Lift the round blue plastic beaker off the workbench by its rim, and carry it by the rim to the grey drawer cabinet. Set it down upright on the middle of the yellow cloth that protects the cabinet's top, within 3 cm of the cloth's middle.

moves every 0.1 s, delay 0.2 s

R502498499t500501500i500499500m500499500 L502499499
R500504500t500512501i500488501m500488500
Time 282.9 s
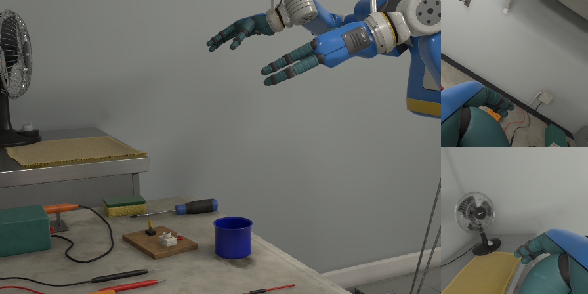C511 R501503620427556461451497587096t515488623i521606624m504606625e593494685 L527510483430536561558479579096t515512623i521394624m504394625e626554472

R498514500501501499500t500511501i500487501
R496527498501501498500t500514501i500487501m500488500 L501499500
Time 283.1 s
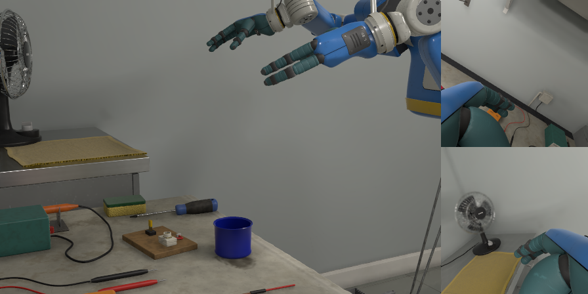C511 R501505620427556461452498587089t515495624i521598625m504600625e593494685 L527510483430537561558479579096t515512623i521394624m504394625e626554472

R495538493501501497500t500513500i500488500m500488500e487489496
R496545486502500495500t500512500i500489500m500488500e478481494 Le499500501
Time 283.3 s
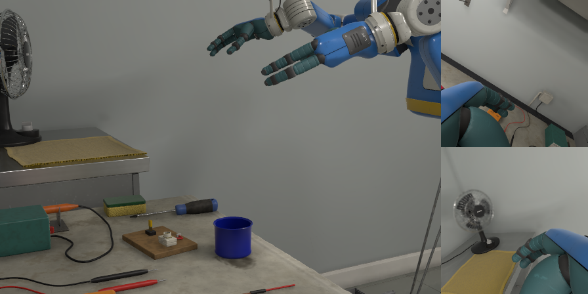C511 R499511620428558462452498588075t515502625i521591626m504593625e592493685 L527510483430537561558479579096t515512623i521394624m504394625e626554472

R498546479502498494500t500512500i500490500m500488500e469485490
R499542474502497493500t500511500i500489500m500488500e467506487 Le499499500
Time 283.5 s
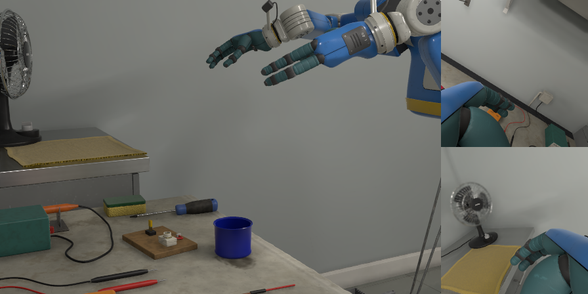C511 R499519618429560463452498588062t515508624i521584626m504587625e587490683 L527510483430537561558479579096t515512623i521394624m504394625e626554472

R500539469502496493500t500510500i500490500m500488500e470535485
R501536463502495493500t500508500i500494500m500495500e472553481
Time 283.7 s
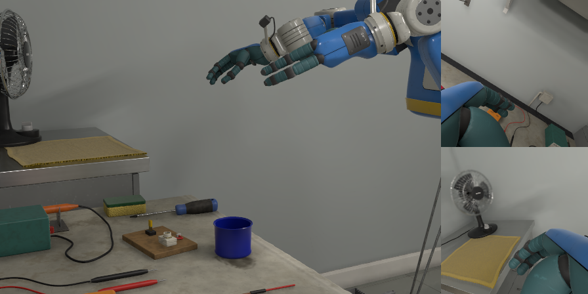C511 R498530611434565463450499587046t515516625i521577626m504577625e581490681 L527510483430537561558479579096t515512623i521394624m504394625e626554472

R503534458502494494500t500502500i500496500m500496500
R503530454503493494500t500499500m500499500
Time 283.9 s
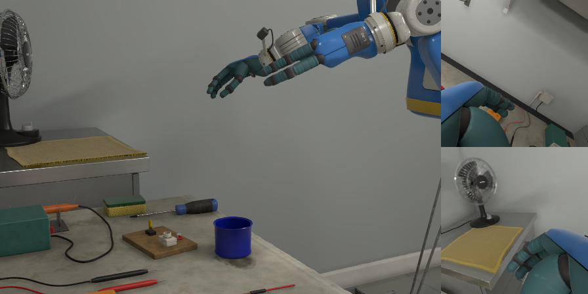C511 R498536605437567462448500585038t515520625i521573626m504573625e575501677 L527510483430537561558479579096t515512623i521394624m504394625e626554472

R504527451503493494500t500502499i500496499m500497499
R504525450502492495500t500500499i500499500m500499500
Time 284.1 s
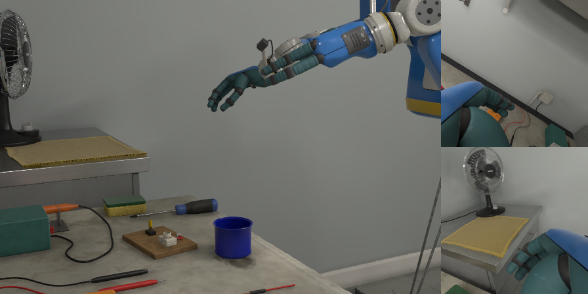C511 R499543596441571460444500583037t515520625i521571626m504572625e569510672 L527510483430537561558479579096t515512623i521394624m504394625e626554472

R505523451502492496500t500502500i500501500e478532466
R505522450502492496500e479528464
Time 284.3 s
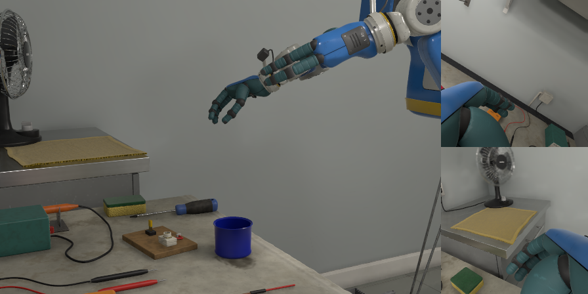C511 R499549586446574459440501580034t515522624i521570625m504571625e564519664 L527510483430537561558479579096t515512623i521394624m504394625e626554472

R505520451502492497500e482525463
R506520450501492498500e485524463
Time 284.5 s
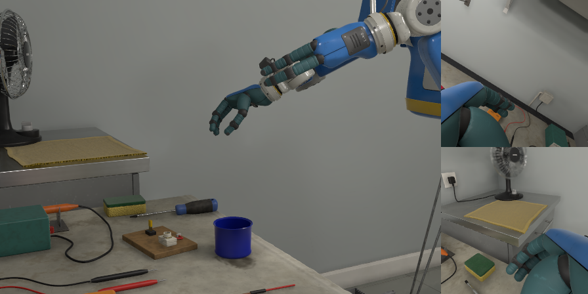C511 R500554575451576457436501577035t515522624i521571626m504571625e560525656 L527510483430537561558479579096t515512623i521394624m504394625e626554472

R507520450502491498500e487522463
R508519451502491498500e489519463
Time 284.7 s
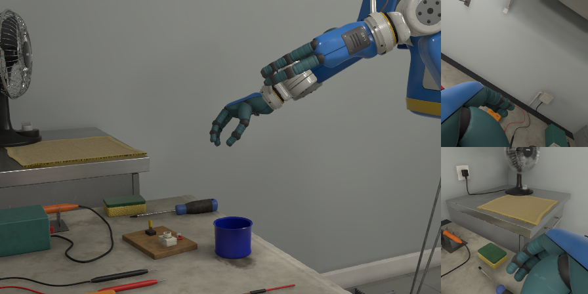C511 R502560562455577455430502572034t515522624i521571626m504571625e556530649 L527510483430537561558479579096t515512623i521394624m504394625e626554472

R508520451502491499500e491517462
R509520453502492499500e493515464
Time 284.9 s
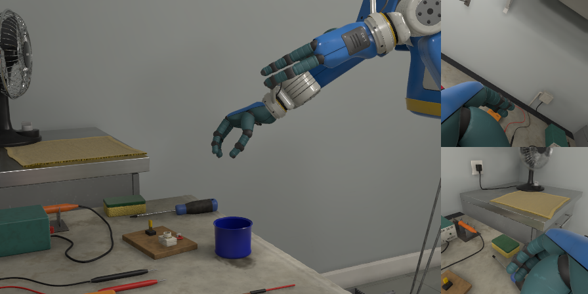C511 R503564552460579454426501567034t515522624i521571626m504571625e554534641 L527510483430537561558479579096t515512623i521394624m504394625e626554472

R509520455501492500500e495513465
R509518462501493500500e497511471
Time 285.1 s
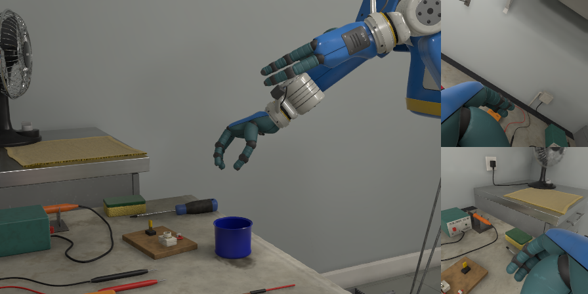C511 R505569542463580453422501563034t515522624i521571626m504571625e553537633 L527510483430537561558479579096t515512623i521394624m504394625e626554472

R507514471501495500500e498508478
R505508483500497500500
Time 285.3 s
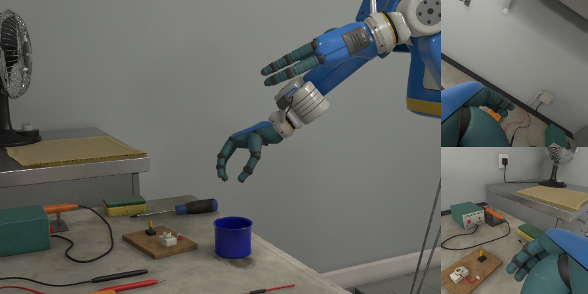C511 R507573534465580452419500559034t515522624i521571626m504571625e552540626 L527510482430537561558479579096t515512623i521394624m504394625e626554472

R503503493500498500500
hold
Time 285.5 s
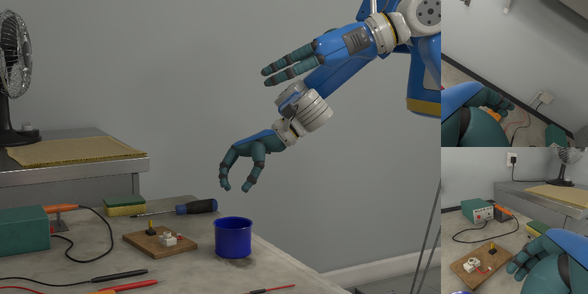C511 R507574531466580451418500558034t515522624i521571626m504571625e552541623 L527510482430537561558479579096t515512623i521394624m504394625e626554472

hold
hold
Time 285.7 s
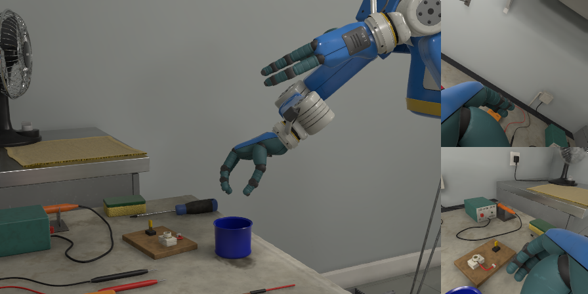C511 R508575531466580451418500557034t515522624i521571626m504571625e552541623 L527510482430537561558479579096t515512623i521394624m504394625e626554472

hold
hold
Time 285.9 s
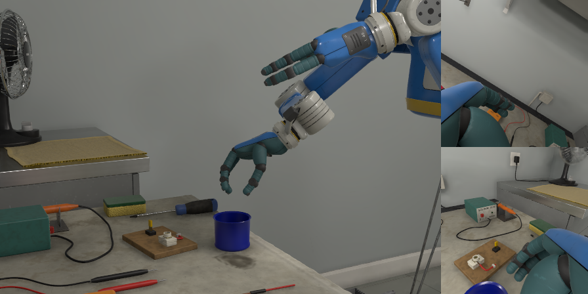C511 R507575531466580451418500557034t515522624i521571626m504571625e552541623 L527510483430537561558479579096t515512623i521394624m504394625e626554472

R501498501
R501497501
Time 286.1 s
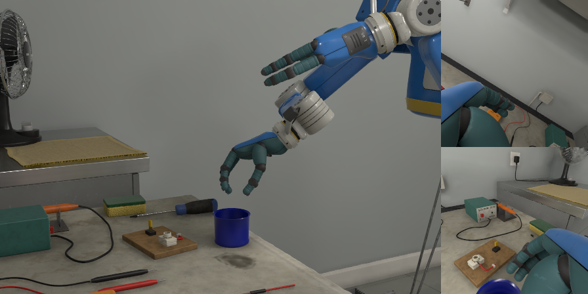C511 R507574531466580451418500557034t515522624i521571626m504571625e552541623 L527510482430537561558479579096t515512623i521394624m504394625e626554472

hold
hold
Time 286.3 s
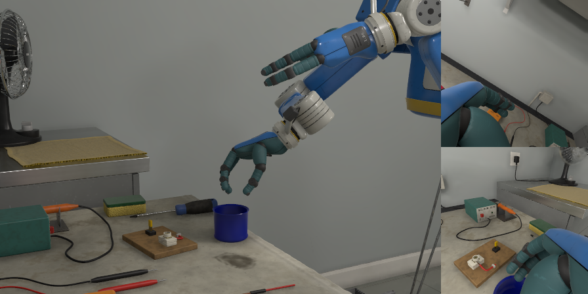C511 R507574531466580451418500557034t515522624i521571626m504571625e552541623 L527510482430537561558479579096t515512623i521394624m504394625e626554472

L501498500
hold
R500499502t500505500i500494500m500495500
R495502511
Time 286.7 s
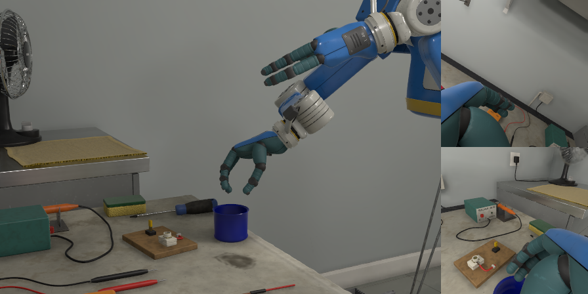C511 R507574531466580451418500557034t515522624i521571626m504571625e552541623 L527510482430537561558479579096t515512623i521394624m504394625e626554472

R489506521i500494500m500495500
R484514529t500504500i500495500m500495500
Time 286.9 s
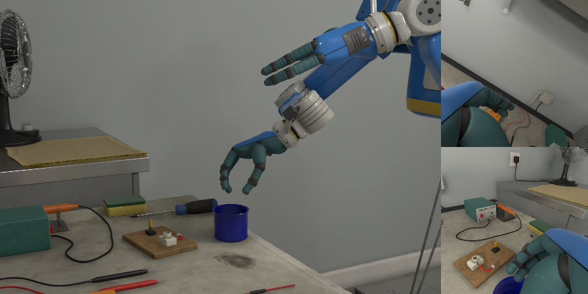C511 R507575533466580451418500557027t515526624i521567626m504568625e552541625 L527510482430537561558479579096t515512623i521394624m504394625e626554472

R481519530t500504500i500497500e505493524
R484524518t500503499i500497499m500498499e503498511
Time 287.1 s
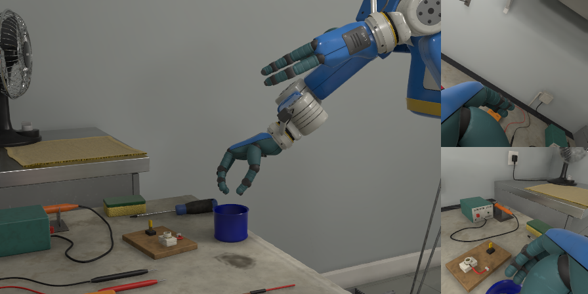C511 R502579540466580451418500557021t515528624i521564626m504565626e553540630 L527510482430537561558479579096t515512623i521394624m504394625e626554472

R490525502t500502500i500499500m500499500e502505496
R494523492t500503499i500497499m500498499e502509488
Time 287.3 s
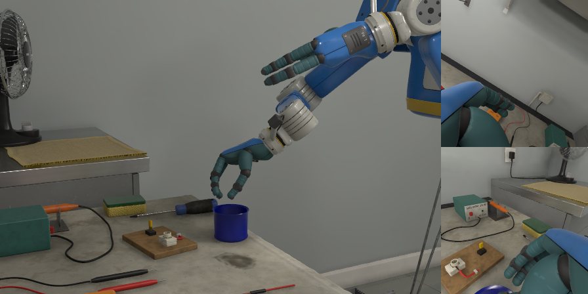C511 R499582543466580451418500557018t516530624i521563625m504563625e554539633 L527510483430537561558479579096t515512623i521394624m504394625e626554472

R496518491t500506499i500496499m500497500e501507487
R498510495t499500500i500501500m500500501e501504492
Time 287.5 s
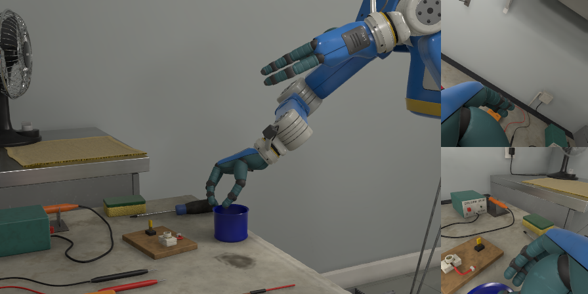C511 R497589541466580451418500557015t516532624i521561625m504562625e554541631 L527510483430537561558479579096t515512623i521394624m504394625e626554472

Rm500501501e500502496
R501499500
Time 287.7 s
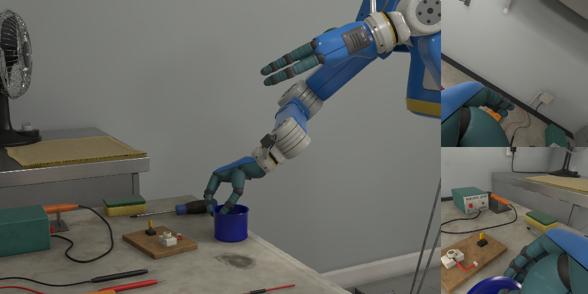C511 R497591540466580451418500557012t516534623i521560625m504561625e555542630 L527510482430537561558479579096t515512623i521394624m504394625e626554472

Rt500503501i500496501m500494500
R501498500i500496500
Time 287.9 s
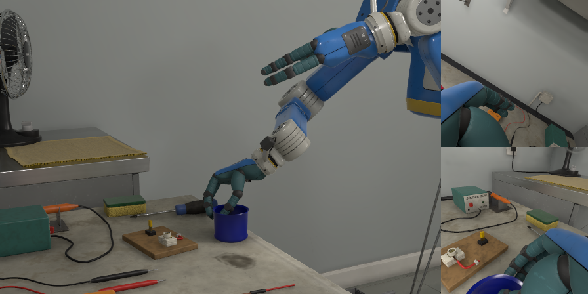C511 R497591540466580451418500557016t515532624i521562625m504562626e555542630 L527510483430537561558479579096t515512623i521394624m504394625e626554472

Rt500504500i500494500m500494499
Rt500505500i500493500m500494500
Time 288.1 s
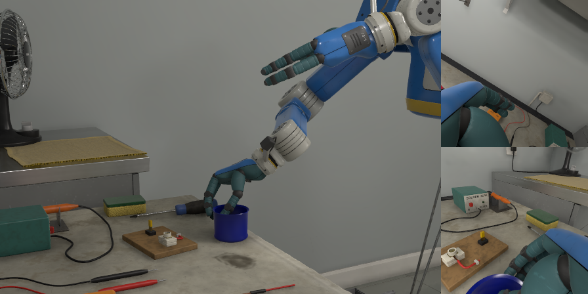C511 R497591540466580451418500557009t515534625i521559626m504557626e555542630 L527510482430537561558479579096t515512623i521394624m504394625e626554472

Rt500505500m500494500
Rt500505500i500494500m500495500
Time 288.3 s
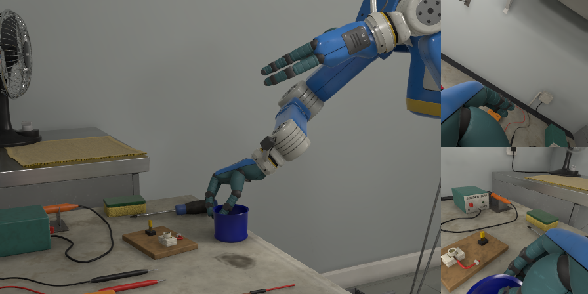C511 R497591540466580451418500557003t515537625i521555626m504554626e555542630 L527510482430537561558479579096t515512623i521394624m504394625e626554472

Rt500501499i500497499m500499499
R501499500t500506498i500495498m500498498
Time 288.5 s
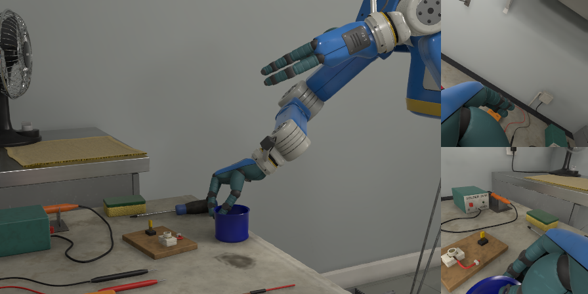C511 R497591540466580451418500557000t515538625i521553626m504553626e555542630 L527510482430537561558479579096t515512623i521394624m504394625e626554472

Rt501511496i499493497m500497498
Rt501514495i499492497m500496498
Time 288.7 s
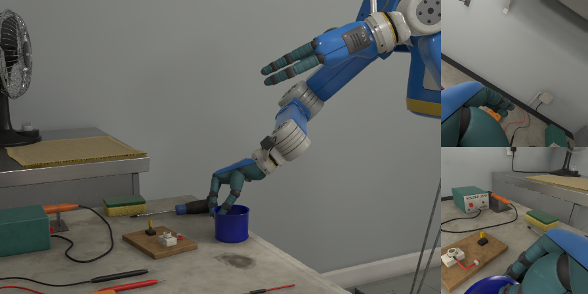C511 R497591540466580451418500557000t515538625i521552626m504552625e555542630 L527510482430537561558479579096t515512623i521394624m504394625e626554472

hold
Ri499491497m500495498
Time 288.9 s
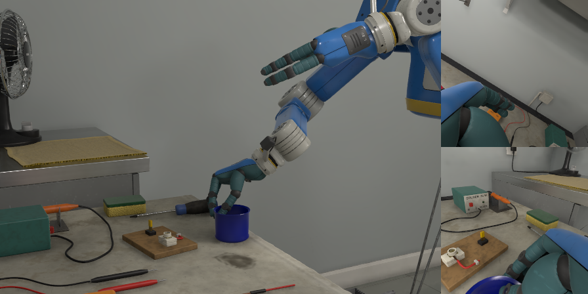C511 R497591540466580451418500557000t515539624i521552626m504552625e555542630 L527510482430537561558479579096t515512623i521394624m504394625e626554472

R501493500
R501484500
R499471501e492490502
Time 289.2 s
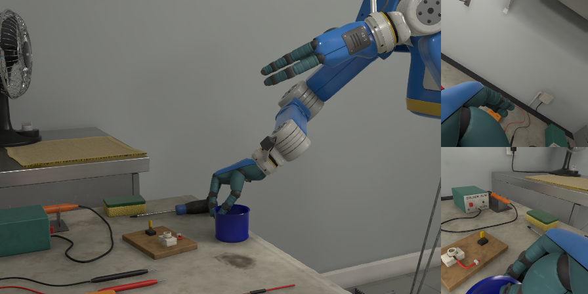C511 R497591540466580451418500557000t515539624i521552626m504552625e555542630 L527510482430537561558479579096t515512623i521394624m504394625e626554472

R499459502500501500500e489486504
R497450503e487482505
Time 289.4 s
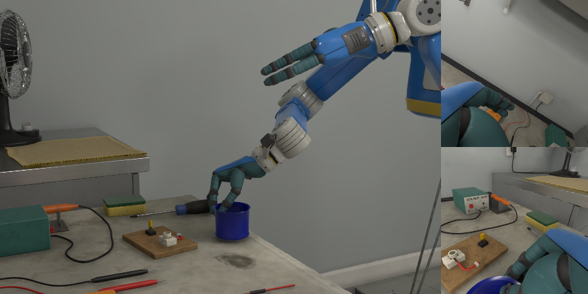C511 R497585541466580451418500557000t515539624i521551626m503552625e554540630 L527510482430537561558479579096t515512623i521394624m504394625e626554472

R494447504e486481505
R490447507e486478507
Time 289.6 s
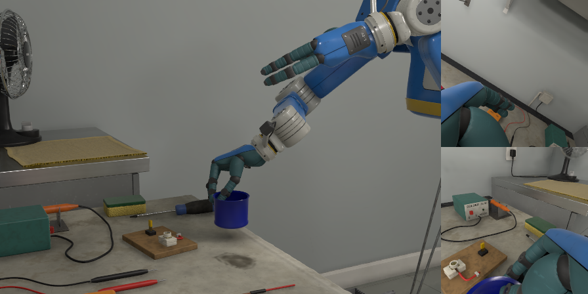C511 R496575541466580451418500558000t515538624i521551626m503552625e551537632 L527510482430537561558479579096t515512623i521394624m504394625e626554472

R486449511e487477509
R483457513e490479510
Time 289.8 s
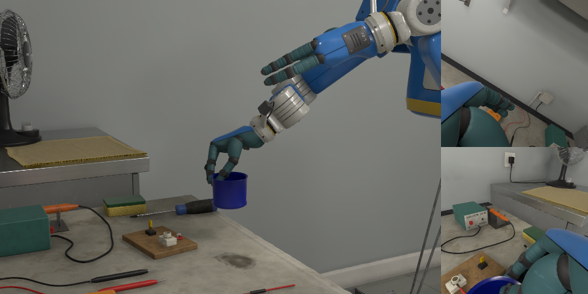C511 R494565542466580451418500558000t515538624i521551626m503552625e548532633 L527510482430537561558479579096t515512623i521394624m504394625e626554472

R484471513e494484509
R487482510
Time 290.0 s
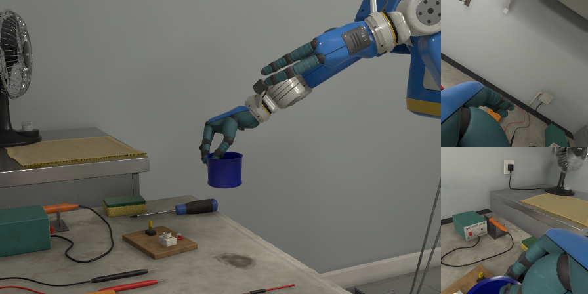C511 R491556545466580451418500558000t515538624i521551626m503552625e546528635 L527510482430537561558479579096t515512623i521394624m504394625e626554472

R494492506
R499497502
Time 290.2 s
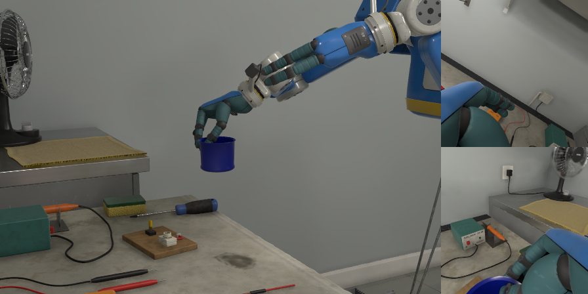C511 R488552547466580451418500558000t515538624i521551626m503552625e545525636 L527510483430537561558479579096t515512623i521394624m504394625e626554472

hold
hold
